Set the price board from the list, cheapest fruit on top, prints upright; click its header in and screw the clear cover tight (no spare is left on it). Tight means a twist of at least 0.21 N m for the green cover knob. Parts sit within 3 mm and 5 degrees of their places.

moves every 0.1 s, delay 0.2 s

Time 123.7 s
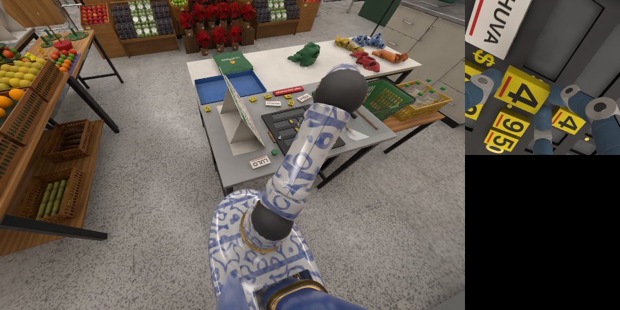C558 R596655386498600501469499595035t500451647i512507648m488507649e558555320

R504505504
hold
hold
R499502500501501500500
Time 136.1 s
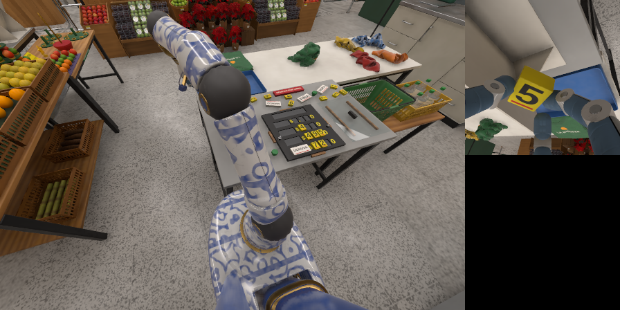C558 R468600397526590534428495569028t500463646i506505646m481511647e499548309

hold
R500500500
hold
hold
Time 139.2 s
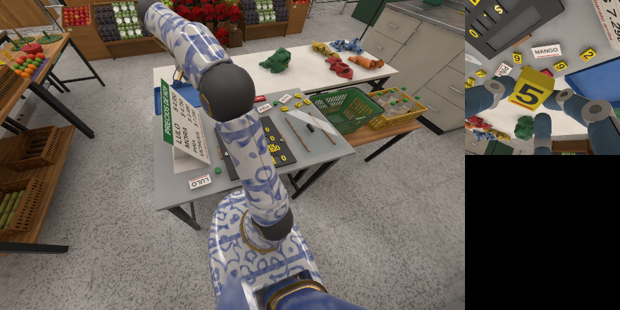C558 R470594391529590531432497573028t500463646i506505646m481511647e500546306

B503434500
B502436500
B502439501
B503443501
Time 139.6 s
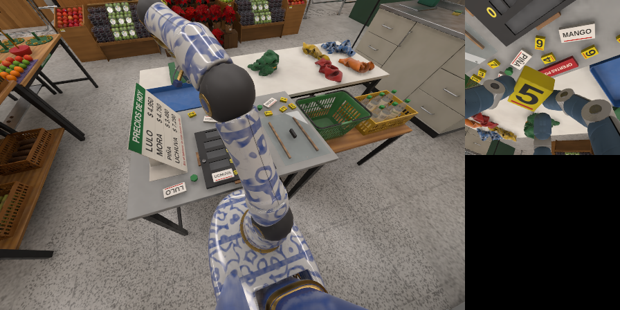C558 R470594391529590531432497573028t500463646i506505646m481511647e500546306

B503446501
B502450500
B502454500
B502459501
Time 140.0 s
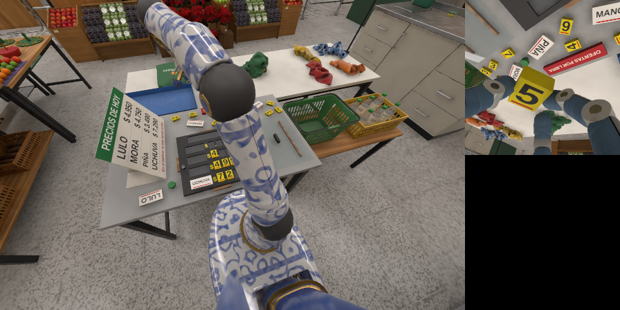C558 R470594391529590531432497573028t500463646i506505646m481511647e500546305

B501464501
B501470500
B501476500
B501482500
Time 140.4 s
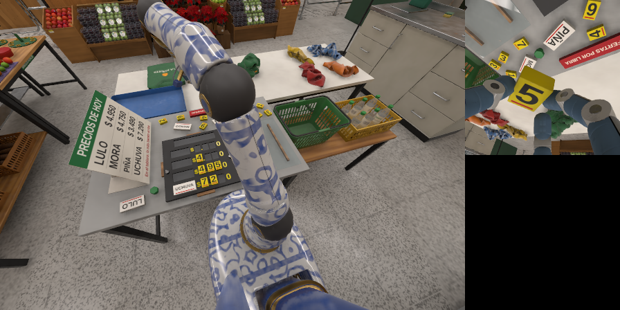C558 R470594391529590531432497573028t500463646i506505646m481511647e499546305

B501488500
B500494500
hold
hold
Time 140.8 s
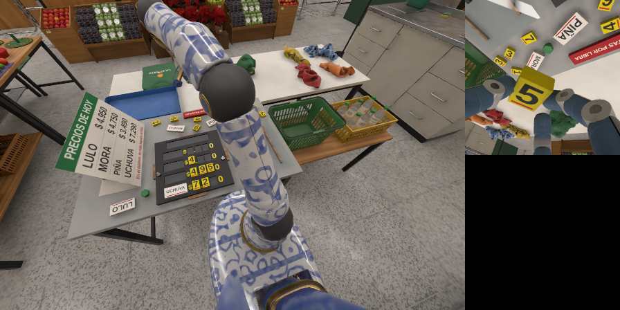C558 R470594391529590531432497573028t500463646i506505646m481511647e499546306

hold
hold
hold
R501509491500504500500
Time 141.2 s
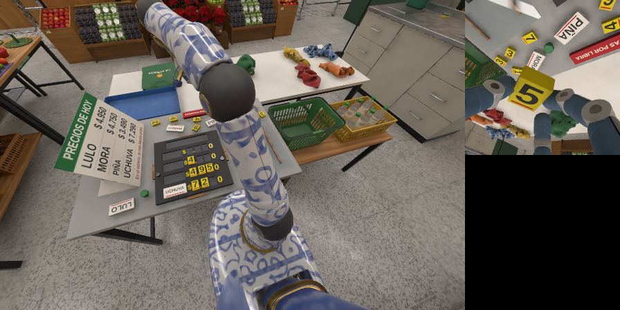C558 R470594391529590531432497573028t500463646i506505646m481511647e500546305

R501519483500510500500
R501525479500522500500
R500529479500533500500
R500532480500539500500
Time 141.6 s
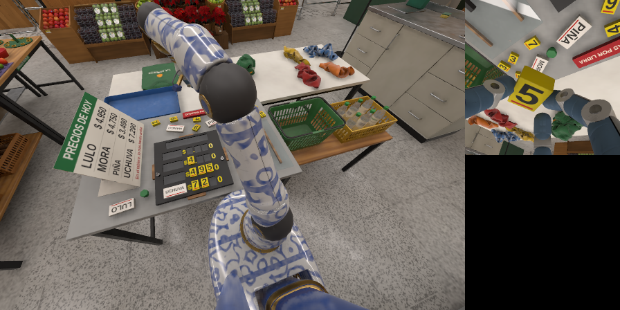C558 R470598387531590529437497578028t500463646i506505646m481511647e500544304

R501532480500542500500
R502533481499542501500
R502533482499542501500
R502533482500542501500
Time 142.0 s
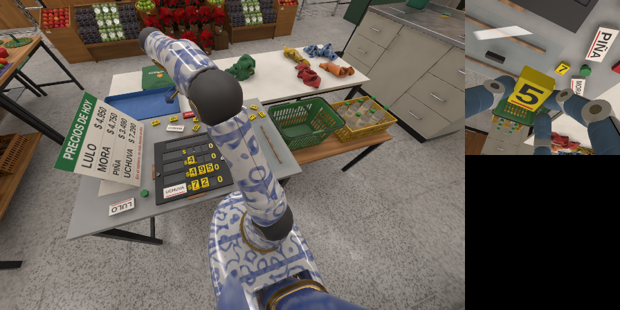C558 R471611378542590509486496599028t500463646i506505646m481511647e494549307

R502533482500542500500
R502534482499541501500
R503534481500541501500
R503535479500541501500
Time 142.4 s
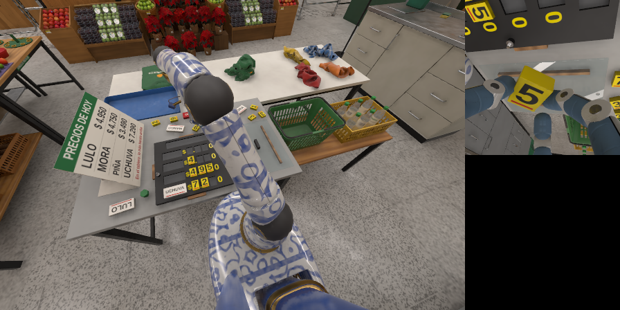C558 R472625369539590483546497589028t500463646i506505646m481511647e490554312

R504537477500540501500
R503541476500534501500
R503544476500526501500
R502540482500514501500
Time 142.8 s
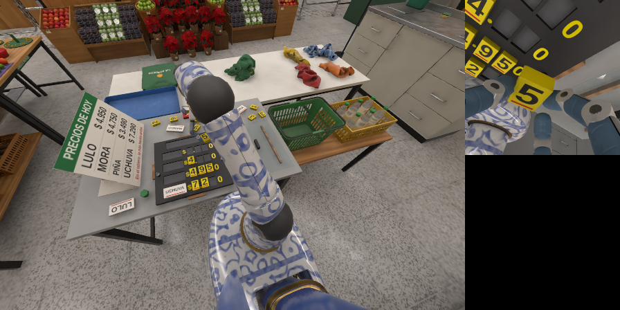C558 R472641360523590463588497547028t500463646i506505646m481511647e491555313

R501532491
R500518497
hold
R501500500
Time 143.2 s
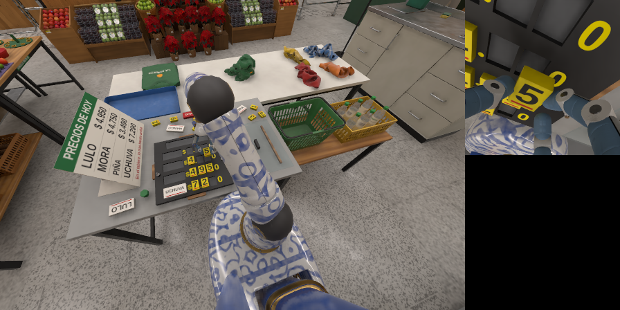C558 R473657352513590459597497524028t500463646i506505646m481511647e490556314

hold
R500500500
hold
R499500498501500500500
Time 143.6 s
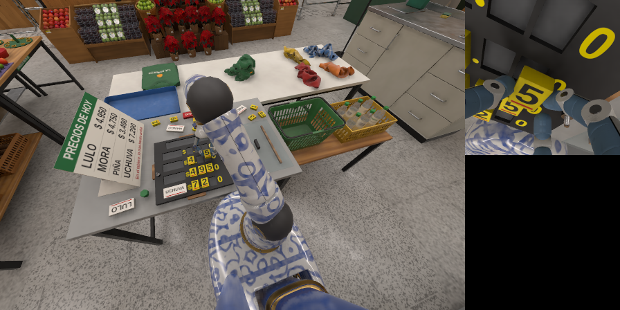C558 R473659352513590459597498525028t500463646i506505646m481511647e490556314

R497500496502499501500
R497501496
R498504498501499501500
R499507499
R500507500
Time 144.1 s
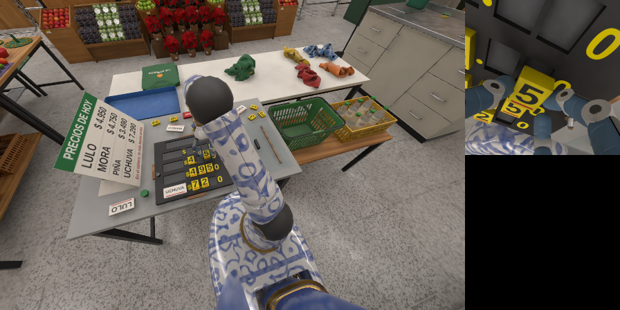C558 R472659351512591461597498526028t500463646i506505646m481511647e490555313

R500505500
R500503500
hold
hold
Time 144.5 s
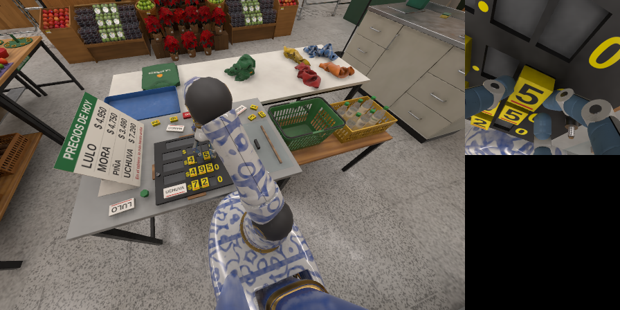C558 R472662351512591461597498526028t500463646i506505646m481511647e489556314

hold
Rt500493500i503502500
Rt500492500
Rt500492500
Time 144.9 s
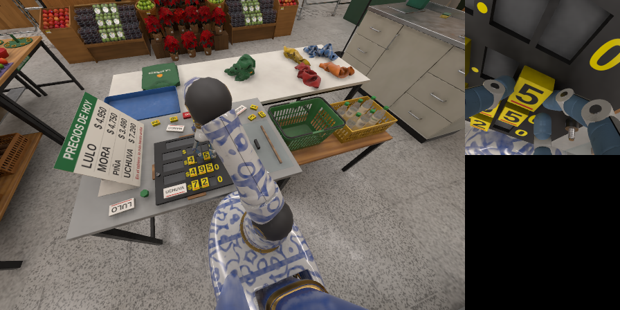C558 R472662351512591461597498526028t500463646i506505646m481511647e489556314

R500500500t500498500i503502500
Rt500503500i503502500
Rt500504500i504502500
hold
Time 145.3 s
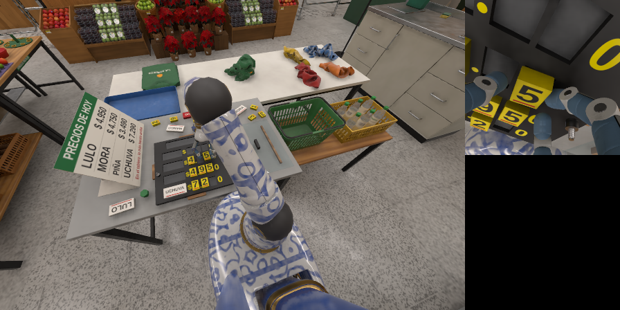C558 R472662351512591461597498526036t500455646i509507646m481511647e489556314

Ri502500501
hold
Ri501499501
Ri502499501
Ri503498501
R500499500i504498501
R500495500i505499501
R500489500i505500500
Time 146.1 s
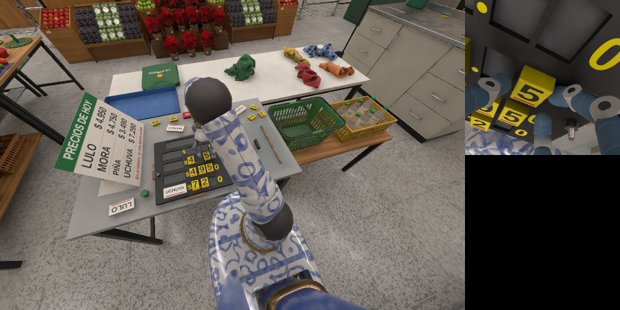C558 R472662351512591461597498526036t500459646i512508647m481511647e489556314

R498487499i501501500
R495489499i498501500
R490494499i497501500
R488499498
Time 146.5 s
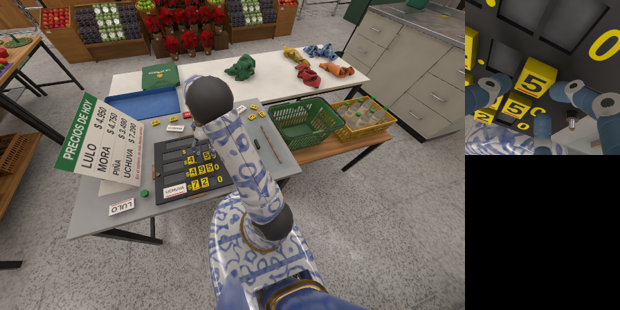C558 R472659351512591461597498526038t500459646i517507647m481511647e490555313

R492504498
R497506499
R500504498
R501502496
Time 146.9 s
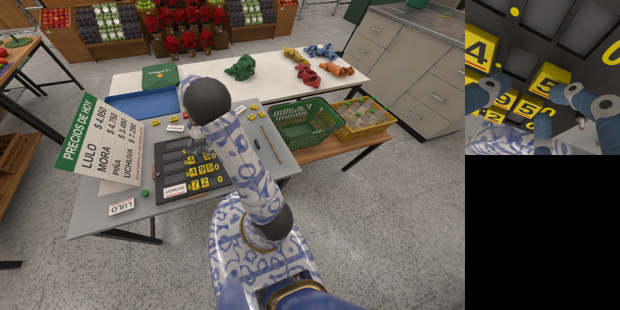C558 R468658350512591461597498526037t500459646i514508647m481511647e489555312

R501502495
R501501496i503501501
Ri505502502
R501499499i506502502
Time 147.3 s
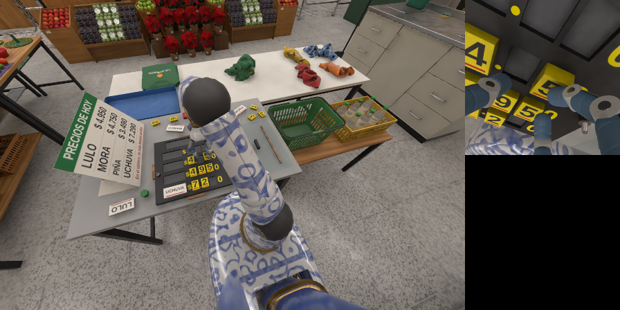C558 R468659349512591461597498526035t500459646i512507646m481511647e489555312

R501495499i507503503
R500491500
R500493500i502501501
R500497500i497499499
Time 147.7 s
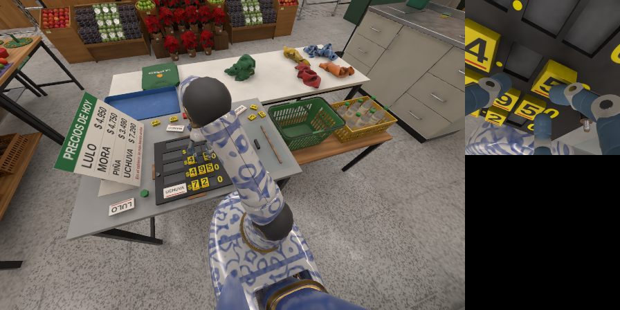C558 R468658348512591461597498526038t500459646i516508647m481511647e489554311

Ri495498498
hold
R500500501
R497499506
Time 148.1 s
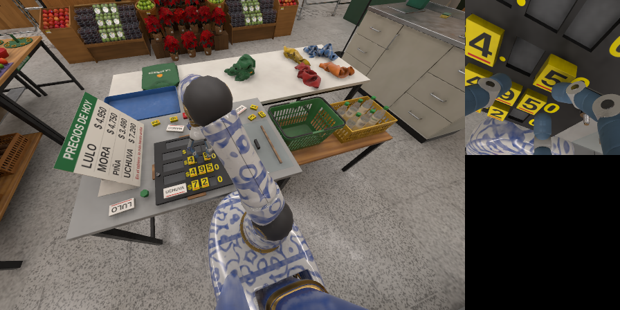C558 R468656348512591461597498526038t500459646i516509648m481511647e490553310

R494498513
R492501516
R494505515
R497507509
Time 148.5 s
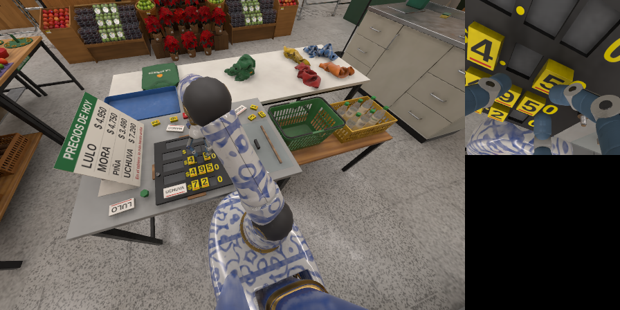C558 R467656351512591461597498526037t500459646i514508647m481511647e489555312

R499508504
R500506499
R501503496
R501501494
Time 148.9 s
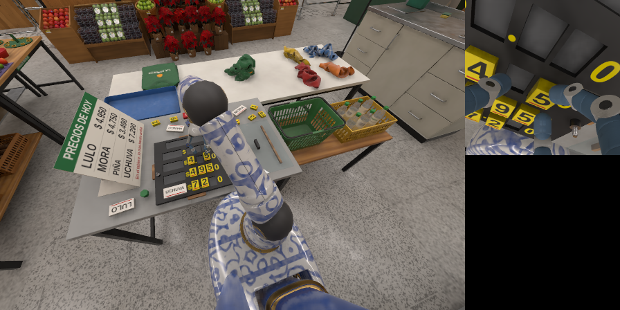C558 R465659355512591461597498526037t500459646i514508647m481511647e487559315

R502501495
R501501496
R501501497
hold
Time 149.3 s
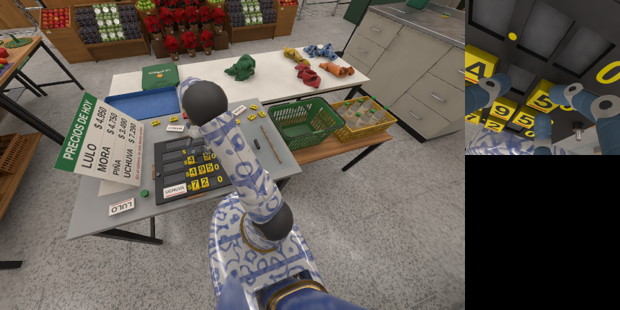C558 R466660353512591461597498526037t500459646i514508647m481511647e487558315

hold
R500499503
R499496506
R499492505
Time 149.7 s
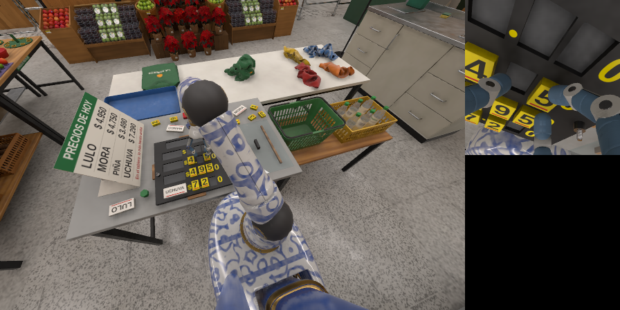C558 R466660352512591461597498526036t500459646i513507646m481511647e487558314

R499489502
R500492500
R500497500
hold
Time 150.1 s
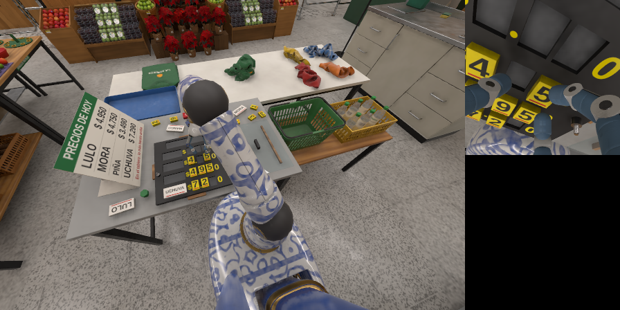C558 R465657354512591461597498526037t500459646i514508647m481511647e488558314

hold
R498491505500496500500
R495484511501489500500
R492488515502477501500
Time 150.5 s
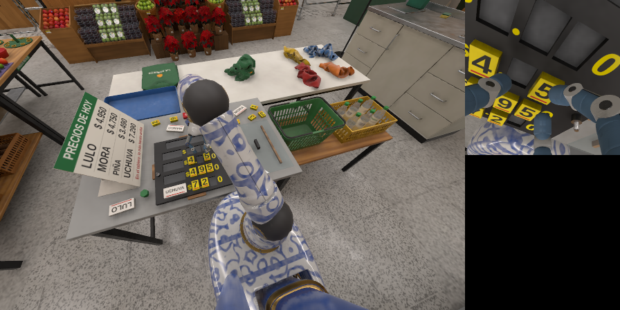C558 R465656354512591461596498527037t500459646i514508647m481511647e488557314

R490496515503467501500
R491500515503461502500
R492500514504459502500
R493501512503459503500
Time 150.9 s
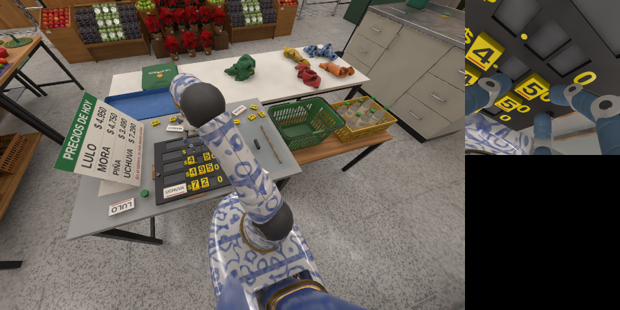C558 R462652360523593471580499560037t500459646i513508647m481511647e486559315

R493501510502460503500
R495501511502460504500
R495500510502459504500
R495501510501459504500
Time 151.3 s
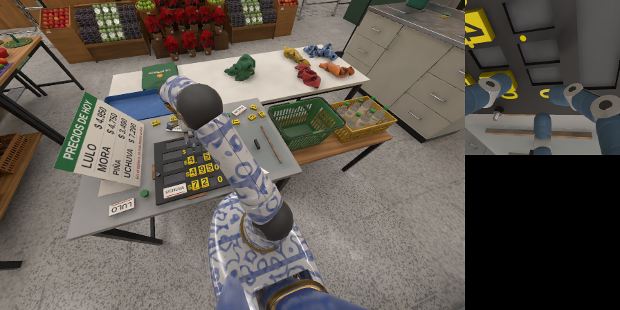C558 R459653366530595491532499595037t500459646i513508647m481511647e485559313

R495501510500459504500
R496501510499459504500
R496500510498460504500
R496500510498460504500
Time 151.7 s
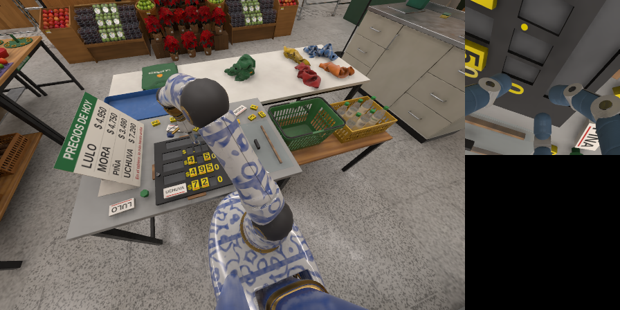C558 R457653371524597508473498596037t500459646i513508647m481511647e488555311

R496501510497459503500
R496501510497459503500
R495501511496460502500
R496501511496460502500
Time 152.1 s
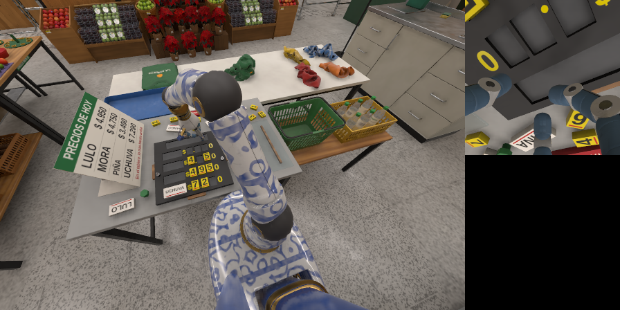C558 R455654375512598515423499564037t500459646i513508647m481511647e494552312

R496501511496459501500
R496501511496459501500
R495502512495459500500
R495501513495459499500
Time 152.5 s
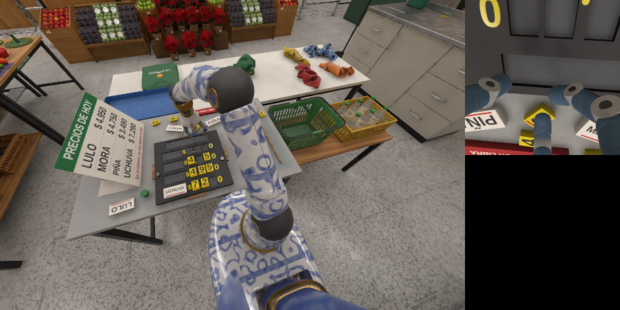C558 R452654380500599513401499510037t500459646i513508647m481511647e501553318

R495501513496460499500
R494502514496460498500
R493502515496459498500
R491503517497459497500
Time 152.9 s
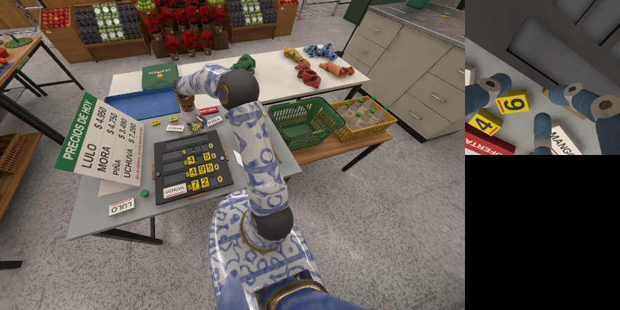C558 R450655385496600505412499453037t500459646i513508647m481511647e505559327

R491505518498462497500
R492512517499474498500
R493518515499486499500
R496513508500494499500
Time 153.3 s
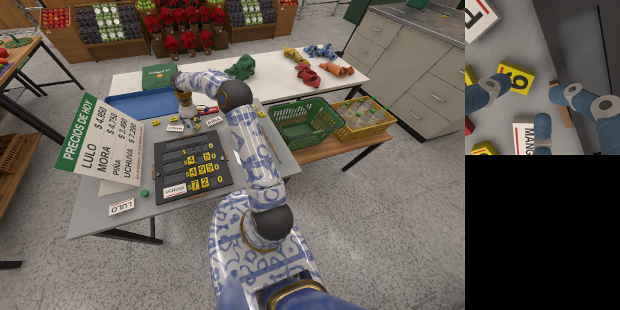C558 R446656392498600499451498413037t500459646i513508647m481511647e503570336

R499505503
hold
hold
Rt500489501i503502500m503498500
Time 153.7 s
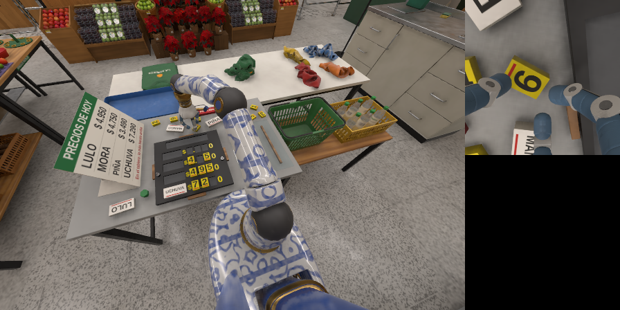C558 R445661395500600498458498409037t500459646i513508647m481511647e500578339

Rt500488501
Rt500489500
Rt500493500
hold
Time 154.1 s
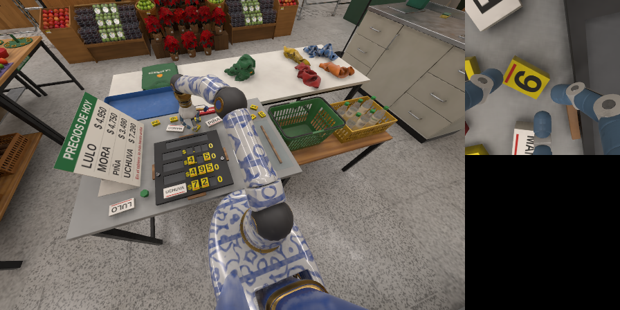C558 R445661395500600499458498409043t500449647i516509647m483510647e500577339

Rt500498500
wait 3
R500503499500501500500
R501506498
R501509498
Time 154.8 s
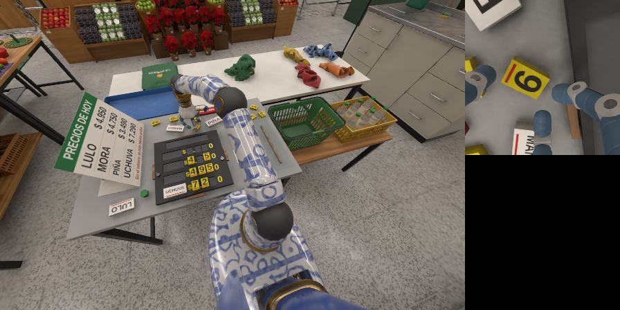C558 R445661395499600499458499409047t500444647i516510647m483510647e500577339

R501510500
R500509500
R500507500
R500505500
